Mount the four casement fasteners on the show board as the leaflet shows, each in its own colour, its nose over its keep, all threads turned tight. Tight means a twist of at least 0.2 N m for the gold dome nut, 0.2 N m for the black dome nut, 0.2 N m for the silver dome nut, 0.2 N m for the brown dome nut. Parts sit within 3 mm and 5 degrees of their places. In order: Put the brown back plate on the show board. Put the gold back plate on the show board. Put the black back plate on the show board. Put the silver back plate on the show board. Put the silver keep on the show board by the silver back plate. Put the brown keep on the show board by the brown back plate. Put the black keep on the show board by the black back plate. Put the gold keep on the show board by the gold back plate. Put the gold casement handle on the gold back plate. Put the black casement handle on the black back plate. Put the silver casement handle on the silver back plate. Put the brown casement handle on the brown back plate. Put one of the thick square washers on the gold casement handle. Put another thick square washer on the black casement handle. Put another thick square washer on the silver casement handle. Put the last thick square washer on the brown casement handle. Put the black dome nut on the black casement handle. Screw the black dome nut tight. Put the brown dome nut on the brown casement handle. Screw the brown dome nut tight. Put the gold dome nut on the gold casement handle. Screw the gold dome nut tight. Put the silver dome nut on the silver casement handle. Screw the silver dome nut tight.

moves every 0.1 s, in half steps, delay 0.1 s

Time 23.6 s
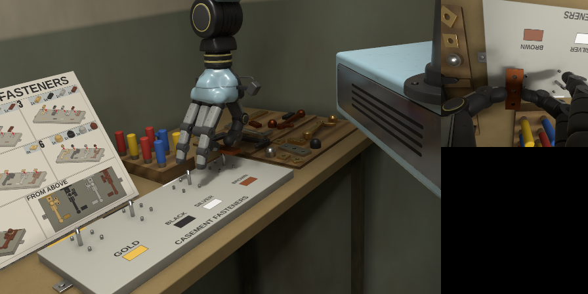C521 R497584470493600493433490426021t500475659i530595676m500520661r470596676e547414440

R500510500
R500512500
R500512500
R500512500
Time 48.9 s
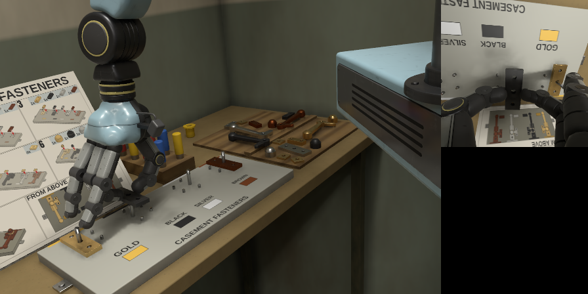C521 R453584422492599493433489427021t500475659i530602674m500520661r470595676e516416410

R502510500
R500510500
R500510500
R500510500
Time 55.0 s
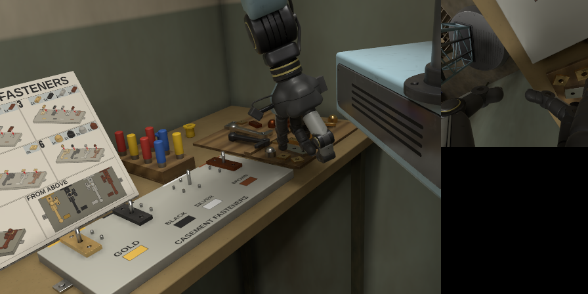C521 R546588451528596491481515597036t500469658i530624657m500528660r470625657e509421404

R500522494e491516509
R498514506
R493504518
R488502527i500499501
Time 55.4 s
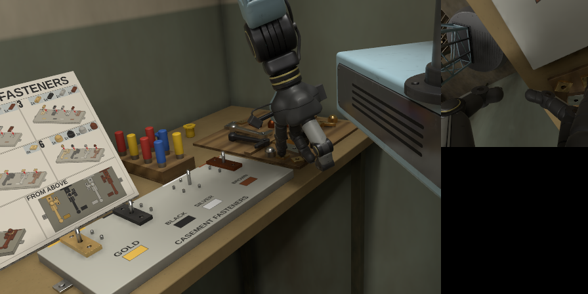C521 R545591452527596492481514597036t500469658i530626656m500528660r470625657e508423406

R486502531
R486502527
R491500523i500498502
R495492514498498500500i500497502
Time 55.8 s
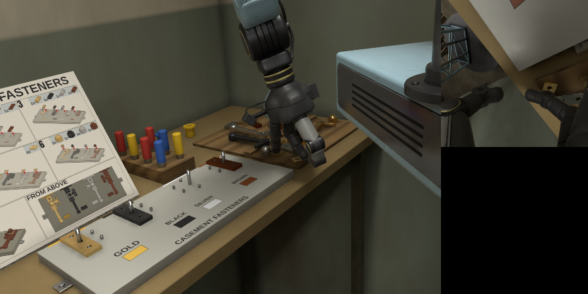C521 R542591457527596492481514597036t500469658i530626655m500528660r470625657e507425407

R500482506
R510470503
R520464503i500501499
R522472505
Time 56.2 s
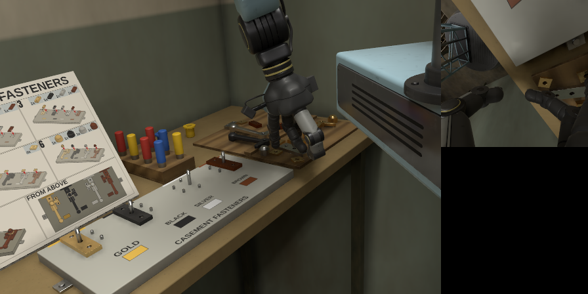C521 R544586458527596492480514597036t500469658i530624657m500528660r470625657e510421406

R516484505
R508494502
R502498500
hold
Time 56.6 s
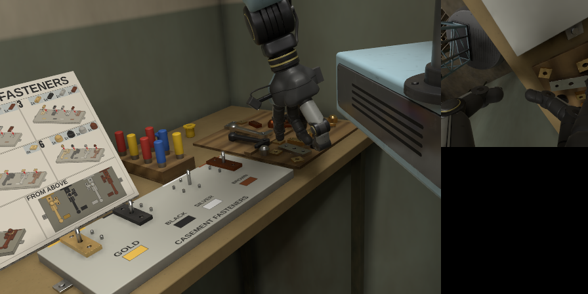C521 R546584459527596491480514597036t500469658i530624657m500528660r470625657e511419406

hold
R497502512502512502500e498506508
R497502524504528506500e505508522
R496504540507544510500e514508537
R495506548509554513500
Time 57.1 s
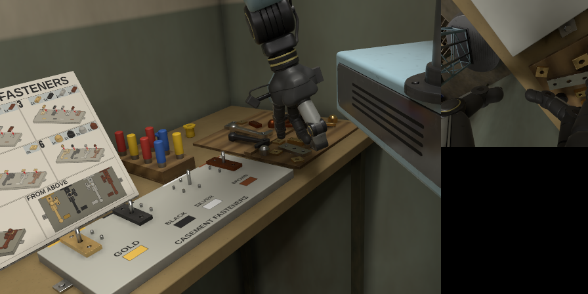C521 R545584462524597490492512599036t500469658i530624657m500528660r470625657e512421409

R492508558513564513500
R490510562515570513500
R488510563519574513500
R488508561519572509500e501514520
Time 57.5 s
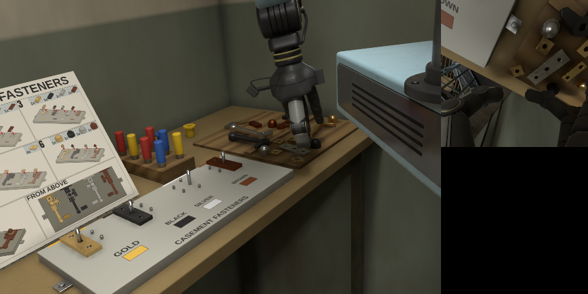C521 R543586474511599491537504593036t500469658i530624657m500528660r470625657e515423418

R489508555520566507500e490520507
R489508545518556503500
R494506534514544503500
R494502526510530501500
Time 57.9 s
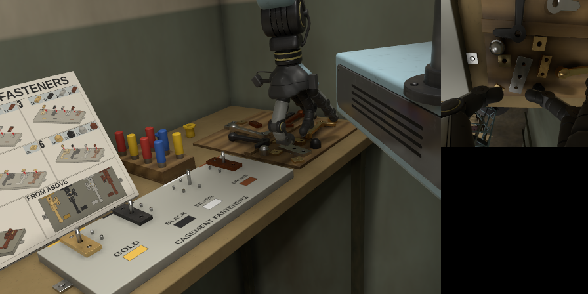C521 R541588485505600500574496568036t500469658i530624657m500528660r470625657e512427419

R497500516506516500500
R498500506504506500500
hold
R502500500
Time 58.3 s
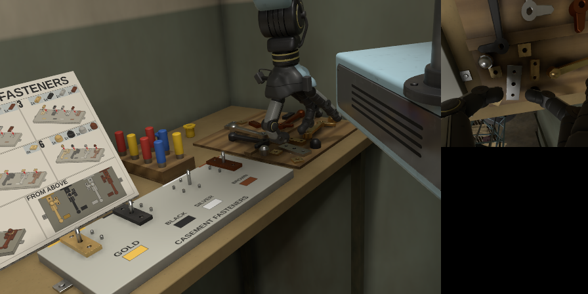C521 R540588487505600504581494559036t500469658i530624657m500528660r470625657e511428419

hold
hold
R500514500
R500528500
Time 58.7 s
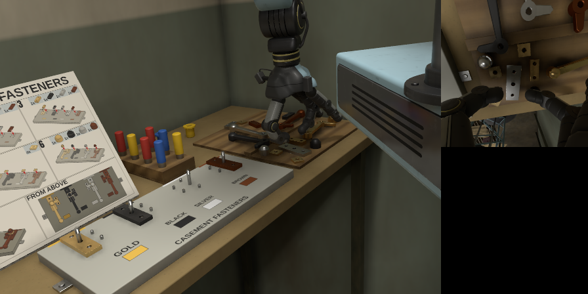C521 R540589488505600504581494559036t500469658i530624657m500528660r470625657e511428419

R500536500
R500532500
R500524498
R500516498
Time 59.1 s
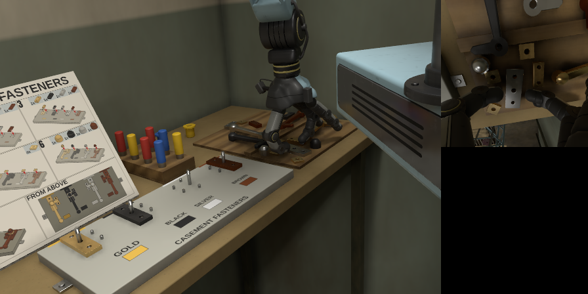C521 R540596488505600504581494559036t500469658i530624657m500528660r470625657e511432423

hold
hold
hold
R500500500t500504500m500496500
Rt500505500m500495500
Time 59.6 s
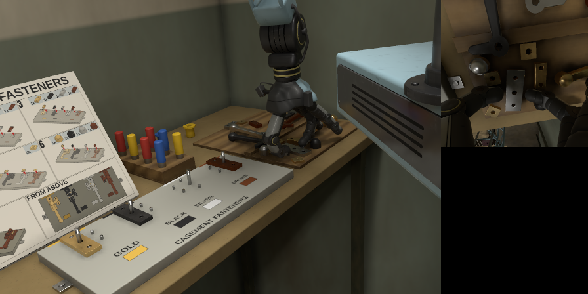C521 R540597487505600504581494559035t500469658i530624657m500528660r470625657e511432424

Rt500505500m500495500
Rm500495500
Rt500503500m500495500
Rt500503500m500500499
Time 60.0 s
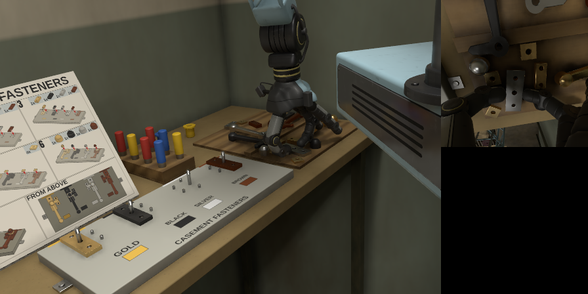C521 R540597487505600504581494559024t500475658i530624657m500522660r470625657e511433424

Rt500500499i500500501m500498499
Rt500501498i500497503m500495497r500495504
Ri500494505r500493506
R500498500t500502499i500493506m500495499r500493506
R500496500i500492506r500493505e492502494
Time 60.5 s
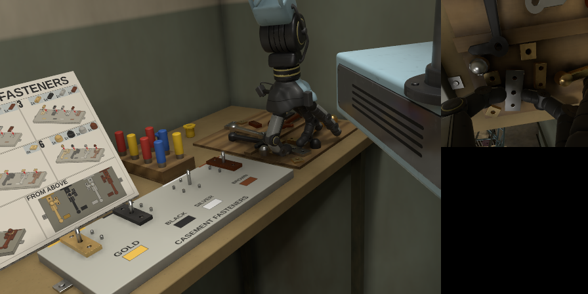C521 R540596487505600504581494559023t500474657i530621660m500521659r470619662e511432424

R500494500t500503499i500493506r500495504e492502494
R500490500t500504499i500493505m500494498r500495503e496496492
R500482500t500505498i500494504m500493497r500494504e501490490
R500476500m500492497r500494504e503486488
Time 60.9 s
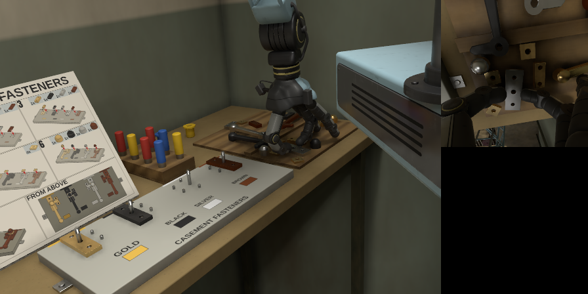C521 R540595488505600504581494559022t500475658i530612667m500520660r470611667e510432422

R500474500t500506498i500494504m500491496r500494504
R502478500t500507497i500493504m500490495r500494504
R502484500i500493504m500489495r500494503
R500490500t500508496i500494504r500495503
